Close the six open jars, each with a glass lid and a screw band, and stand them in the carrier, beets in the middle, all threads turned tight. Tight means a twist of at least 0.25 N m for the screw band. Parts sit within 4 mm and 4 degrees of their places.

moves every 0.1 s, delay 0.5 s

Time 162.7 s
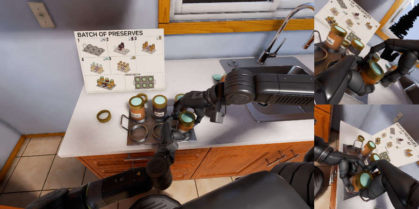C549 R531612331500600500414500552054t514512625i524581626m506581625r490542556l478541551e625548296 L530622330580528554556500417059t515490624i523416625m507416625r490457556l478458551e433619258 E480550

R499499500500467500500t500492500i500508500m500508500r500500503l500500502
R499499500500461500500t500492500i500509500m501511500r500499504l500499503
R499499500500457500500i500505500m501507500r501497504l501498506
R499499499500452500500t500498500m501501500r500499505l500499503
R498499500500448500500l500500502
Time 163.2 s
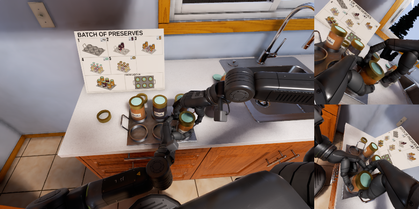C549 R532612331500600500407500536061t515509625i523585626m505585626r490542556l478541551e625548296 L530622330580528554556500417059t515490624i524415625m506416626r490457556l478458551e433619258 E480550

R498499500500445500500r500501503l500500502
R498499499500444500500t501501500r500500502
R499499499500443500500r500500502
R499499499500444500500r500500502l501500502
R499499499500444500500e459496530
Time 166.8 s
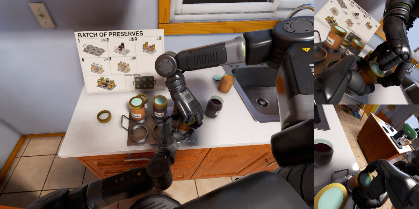C549 R532613331500600500560500420054t515511625i524581625m506581625r490540561l479539555e582540332 L531623330580528554556500417059t515490624i524416626m506416626r490457556l478458551e433619258 E480550

R500499499500558500500e545505465
R500499499500558500500
R500499499500558500500
R499499498500555501500
R499499498501552500500e529506463
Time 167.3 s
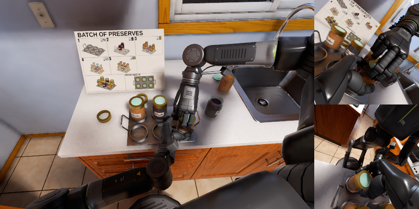C549 R531612331500600500457500410054t515511625i524581625m506580625r490541557l479541552e603543321 L530622330580528554556500417059t515490624i524416626m506416626r490457556l478458551e433619258 E480550

R499499498501546500500
R499499499501541500500t504535492i498482497r499501500l500501500
R499498499500534500500
R499498500500527500500t510533493m499481495
R499498500500519500500t514532494i497484498m498481495
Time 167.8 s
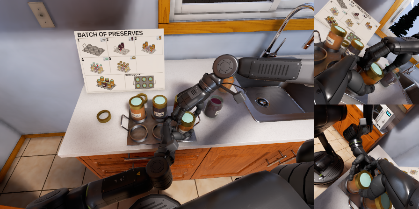C549 R531613331500600500401500483054t514511624i524581625m506580626r490542556l478541551e620546303 L530622330580528554556501417059t515490624i524416626m506416626r490457556l478458551e433619258 E480550

R499498501501511500500t517530494i497486498m498482495
R499498500t519529495i497487498
R499498500500503500500t520529495m497483496 Lt505467494i498522497m499520495
Rt520529495
Rt519530495i496487498
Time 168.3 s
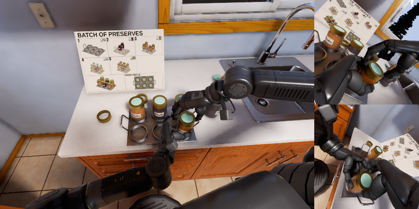C549 R531613331500600500406500534054t506512624i525579625m508581626r490543556l478542551e625549296 L530622330581527552554500416059t514488624i524415626m506415626r490457556l478458551e432619259 E480550

Rt513526496i497488498m499486496 Lt505471495i498518498m499517496
Rt506511500i499495500m500494499 Lt502487499i499507500m499507499
Rt499500500i501500500m501500500 Lt501500500i500499500m500499500
R500498499t499499500i500501500m500501500 Lt500501500i500499500m500499500
Rt500499500i500502500m500502500 Lt500501500i500498500m500498500
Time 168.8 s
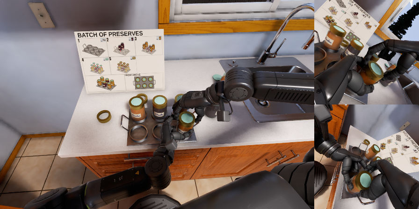C549 R531613331499600500407499537055t511511624i525580625m506580626r490543556l478542551e625549296 L530622330581527552554500416059t513489624i525415626m507415627r490457556l478458551e432618259 E480550

R500492499t501498500i500502500m500502500 L494497496t499501500i500498500m500498500
R499485500t501496500i500504500m500504500 L487495491t499504500i500496500m500496500
R503476502t503492500i499510500m500509500r500498504l500500503 L478492486500500500500t500511500i499490500m500491499r500500503l500501501e479499493
R509471506t504489500i499514500m500516499r500499504l501498505 L472489483499501501500t501513500i499490500m500489499r500502506l501502505e472496492
R521475515500499499500t504489500i499513500r500498507l501497506 L465486487497502504500t502509500i499492499m500493499r500501504l500502504e464488498
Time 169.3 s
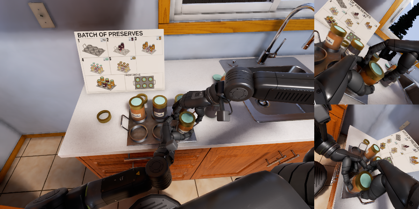C549 R531612331499600500407499538059t509508624i525582626m507583626r490543556l478542551e625549296 L530622330580528553555500417063t514491624i525413626m507413627r490457556l478458551e433619258 E480550

R533484524m500507499l500499503 L463484493495504508500i500498499m500498499r500502506l501502504e460479506
R541495531500498500500t501497500r500499505l500500502 L461483500493506512500i500501500l500501505e457468515
R544502533r500500502l500500502 L460483504492508515500t500499500i500502500r500502503e456460519
R544507533500498500500r500500502l501499503 L460482505491509516500r500500502e457454519
R543510531 L459482505491509517500e459450517
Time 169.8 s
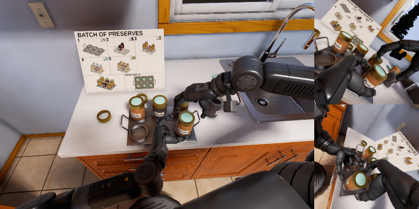C549 R536602334500600500408500538086t513497624i524597626m507599625r490541561l478540556e627549292 L520619324580530552555500416087t514504624i524401626m507402626r490458561l478460555e422617255 E480550

R538511527500498499500 L460482505492509517500r500500501e463447514
R531512522 L460483506492509517500e466446510
R521512515 L461483506493509517500e470446506
R512511509 L461483506493508517500e474447502
R505507503 L461483505494508517500
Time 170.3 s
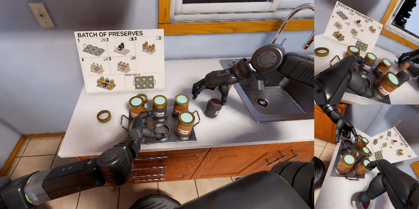C549 R557603349499600500407499536091t514494624i524600626m507600625r490540566l479539559e630552285 L500611325575555537544500410086t515504624i524403625m507402625r490460565l478461559e400598263 E480550

L461483505494508518500
L462483505495509518500
R499499499 L462483505495509518500
L462483505496508518500
L462484505496508518500
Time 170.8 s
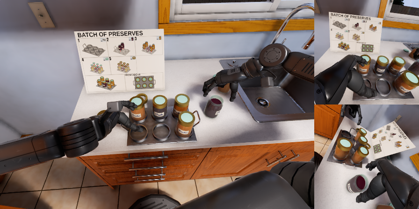C549 R567609357500600500406500534091t514494624i524600626m507600625r490540566l479539560e630552286 L480604327559578519531501405086t515504624i524403625m507402625r490460566l478461559e386572264 E480550

L462484505497509518500e494470493
L462484505498509519500e495473492
L463484504499508519500e495476492
L465485504499508518500
L471489503499506515500
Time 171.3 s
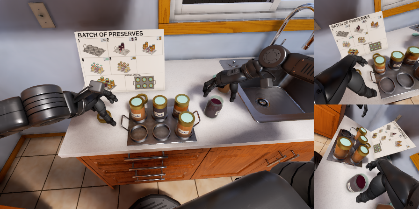C549 R567609357500600500406500534091t514494624i524600626m507600625r490540566l479539560e630552286 L461597330534594506517500401086t515504624i524403625m507402625r490460566l478461559e380554261 E480550

L478492502499505511500
L488495501
L494497500500501502500
L499499499
hold
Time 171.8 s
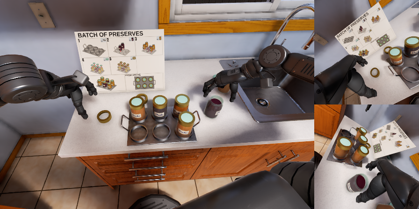C549 R567609357500600500406500534091t514494624i524600626m507600625r490540566l479539560e630552286 L444591332508600501504500400086t515504624i524403625m507402625r490460566l478461559e378545258 E480550

hold
hold
hold
L500500498
hold
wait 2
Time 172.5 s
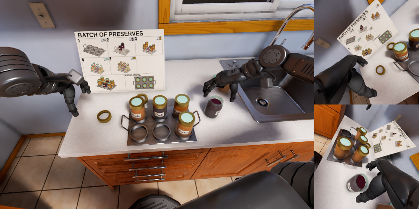C549 R567609357500600500406500534091t514494624i524600626m507600625r490540566l479539560e630552286 L440589332500600500501500400086t515504624i524403625m507402625r490460566l478461559e378542257 E480550

R499507499t501505500i500496499m500495500
R499515500t501511500i500491499m500489500
R499518500t500512500i500489500m500487500
R499514500t500512500i500487500m500487500
R499507499t500512500i500487500m500488500
R499502499t500512500i500488500m500488500
Rt500511500i500489500m500489500
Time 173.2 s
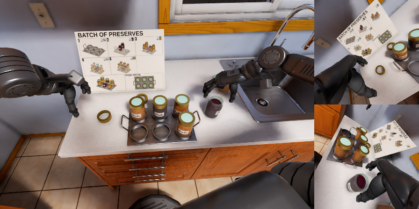C549 R567612357500600500406500534081t515499624i524595625m507595625r490540566l479539560e630552286 L440589332500600500501500400086t515504624i524403625m507402625r490460566l478461559e378543257 E480550

Rt500499500i499500500m499500500
Rt501512498i499495499m499496498r500500499l500500499
R500498499500499500500t502526495i498489498m499490497r500500497l500500497
R500491499t503535492i499483497m500485496l501500497
R499480499t502533492m500485496r500500497
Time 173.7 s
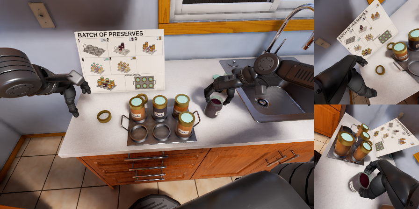C549 R567616357500600500406500534051t515512625i524578626m507578626r490540566l479539560e630551287 L440589332500600500501500400086t515504624i524403625m507402625r490460566l478461559e378543257 E480550

R497464499501498500500t502535491i498480496m500482495r500500497l501501497
R496451498500495500500
R491444495500492500500r500500497
R484443492500489500500r500501497l500500498
R473449487500488500500
R464457484500488500500r500501497l500500498 L499499499
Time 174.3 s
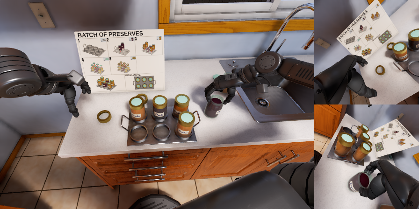C549 R567612357500600500406500534049t515514624i524579625m506578625r490540563l479539557e630551286 L440589332500600500501500400086t515504624i524403625m507402625r490460566l478461559e378542257 E480550

R456468480500488500500
R450478477500488500500e488483521 Le500500500
R447488475500489500500r500501499l500501499e486481522
R446494474500489500500
R447500474499489500500
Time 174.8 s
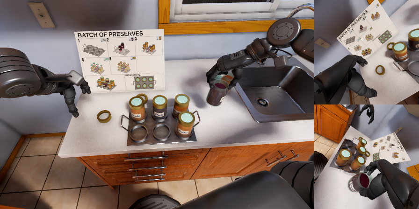C549 R560588354500600500402500518049t515514624i524578625m506577625r490541559l479540553e628548291 L440589332500600500501500400086t515504624i524403625m507402625r490460566l478461559e378543257 E480550

R447502474499488501500r500501499l500501499
R448510476500488501500e474484529
R451518477501488501500e471486529
R458531480500488500500
R467539483500489500500
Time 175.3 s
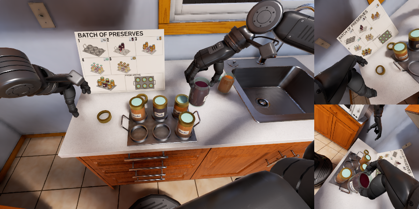C549 R536580342500600500400500499049t515514624i524578625m506577625r490542557l478541551e621539302 L440589332500600500501500400086t515504624i524403625m507402625r490460566l478461559e378543257 E480550

R479543489500489501500
R488540493501490501500
R496531497500492501500e489510510
R499521499500495500500
R500510499
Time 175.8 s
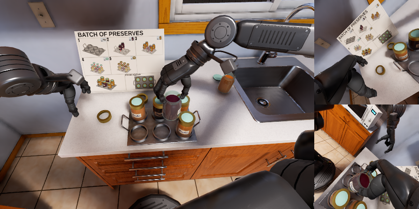C549 R513590332501600500402501478049t515514624i524578625m506577625r490542556l478542551e607535317 L440589332500600500501500400086t515504624i524403625m507402625r490460566l478461559e378543257 E480550

hold
hold
hold
R501500499501500500500
R501503500
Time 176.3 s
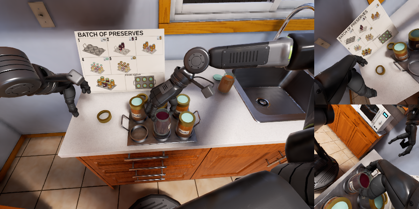C549 R508607329500600499406500465049t515514625i524578625m506577625r490542556l478542551e601539322 L440589332500600500501500400086t515504624i524403625m507402625r490460566l478461559e378543257 E480550

R501506499
R500507499
R499510499
R499512499
R500511499
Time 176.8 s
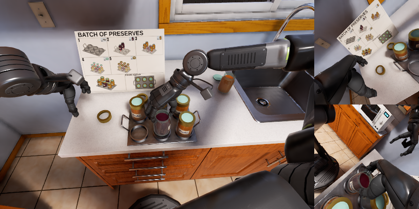C549 R508608330500600500406500465049t515514625i524578625m506577625r490542556l478542551e602540322 L440589332500600500501500400086t515504624i524403625m507402625r490460566l478461559e378543257 E480550

R500508499
R500504499
hold
hold
hold
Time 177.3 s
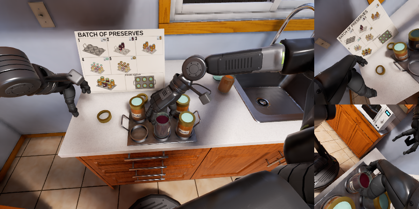C549 R508613330500600500406500465049t515514625i524578625m506577625r490542556l478542551e601542323 L440589332500600500501500400086t515504624i524403625m507402625r490460566l478461559e378543257 E480550

hold
Rt501518497i499490499m500491498 L508502500500498497500
Rt499500500i500499500m500499500 L516506501500496494500
R501500499t500499500i500501500m500501500 L523510502501493490500e504507509
R501498499t500499500i500502500m500501500 L525512503501490486500
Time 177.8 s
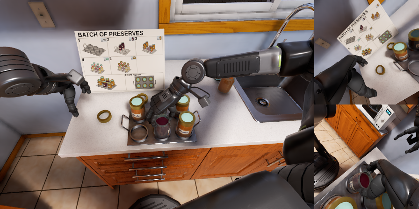C549 R508615330500600500406500465049t515514624i524578625m506577625r490542556l478542551e601543323 L440589332500600500501500400086t515504624i524403625m507402625r490460566l478461559e378543257 E480550

R501491499t500499500i500502500m500502500 L526513502502489484500
R501482500t500498500i500502500m500502500 L526513501503488483500
R502472504500502501500t500493500i500508500m500508500r500500503l500499503 L525512499504488483500
R506469509500506501500t500489500i499515500m500515500r500499503 L526513498504488483500
R511475518500512500500t500486500i499515500m500517500r500498507l501498506e512491489 L526514497505488483500
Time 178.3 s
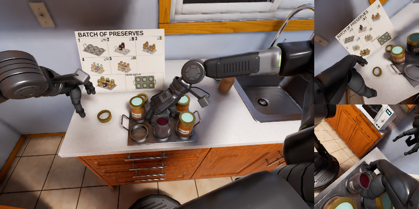C549 R508615330500600500406500465053t514511624i524580625m506579625r490542556l478542551e601543323 L446592333510600501507500400086t515504624i524403625m507402625r490460566l478461559e380546260 E480550

R516485526500516500500t501486500i500515500m500515500r500500504l500499503e513492488 L527514496505488483500
R518494532500519500500i500507500m500508500r500499503l501498503e512496489 L526514495506488483500
R519498533500520500500r500500502l501499503e512502490 L526513494507488484500
R519501532500521499500t500499500e511504491 L526515491507488484500m500501500
R519503531500520500500i500499500r500500502e509502492 L525515489508488484500
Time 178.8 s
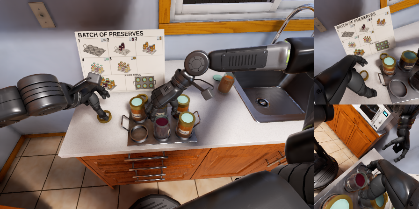C549 R510605332499600500405499470074t514503625i523593626m506591625r490542559l478541553e605540320 L460599334537593511527500404086t515504624i524403625m507402625r490460566l478461559e382557263 E480550

R518504532501520500500r500500502l500500501 L525515487509488485500
R518504532501520500500 L524515485510488485500
R517505531501520500500 L524515483510488486500e522546493
R518505531500520500500 L523515482510488486500
R518504532500521500500 L523513482511488486500
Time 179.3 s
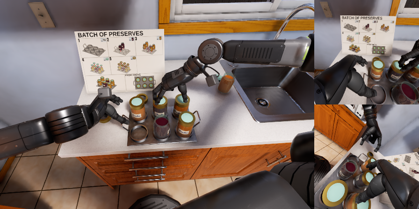C549 R518603348500600500400500502096t515491624i523602625m506602625r490541564l479539558e610539315 L474606332556577529546500411086t515504624i524403625m507402625r490460566l478461559e387575264 E480550

R518504532500521499500 L523514481512488486500
R518505531501520499500 L524515482513488487500
R517505531501520500500 L525515484513488488500e541547472
R518505532501520500500 L525514491513489489500e545544470
R518505531500520500500 L524512499512489490500e545538471
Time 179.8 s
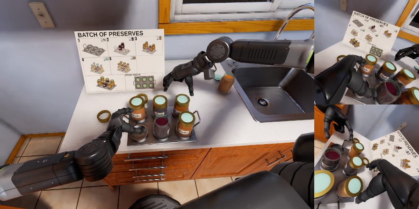C549 R527606365499600500407499536096t515491624i523602625m506602625r490541565l479539559e612540313 L486613326564556553563500423085t515504624i524403625m507403625r490460566l478461559e398598259 E480550

R520505531500520499500e496503505 L522510510509492493500e542528479
R520505530500520500500 L518507518505495496500e535517491
R521506529501521500500 L514505520
R522507528501521500500 L510503516
R523506527501520500500 L505501509501500500500
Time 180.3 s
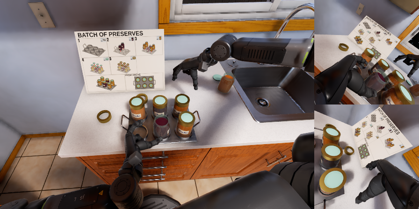C549 R537609381499600500425499566096t515491624i523602625m506602625r490541565l479539559e610540315 L498619321561529574577500437085t515504624i524403625m507403625r490460566l478461559e418620247 E480550

R525507526500520500500e495506505
R527507524500520499500e495507505
R528508522500520499500
R529508520500520500500
R530508519501520500500
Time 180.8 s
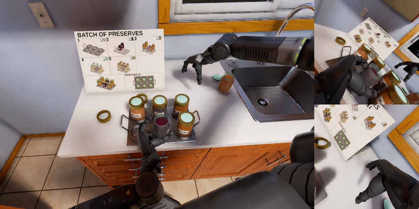C549 R547612396499600500452499588096t515491624i523602625m506602625r490541565l479539559e607541317 L506622328557521579581500441085t515504624i524403625m507403625r490460566l478461559e429624246 E480550

R531508517501520500500
R532509516500521499500
R532510514500521499500
R532509513500520500500e491503507
R533510513500520500500
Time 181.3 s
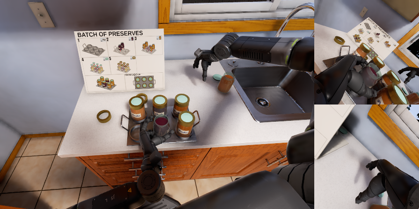C549 R561617407499600500484500599096t515491624i523602625m506602625r490541565l479539559e604544320 L506622329557521579581500442085t515504624i524403625m507403625r490460566l478461559e429624246 E480550

R532511513500520500500
R531514512500520499500
R529514512501518499500
R521513508501514499500
R512511504501509500500
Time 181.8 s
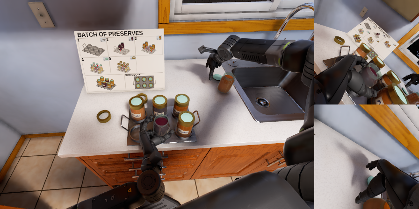C549 R577622415499600500519500598096t515491624i523602625m506602625r490541565l479539559e600546323 L506622329557521579581500442085t515504624i524403625m507403625r490460566l478461559e429624246 E480550

R505507501500505500500
hold
hold
hold
hold
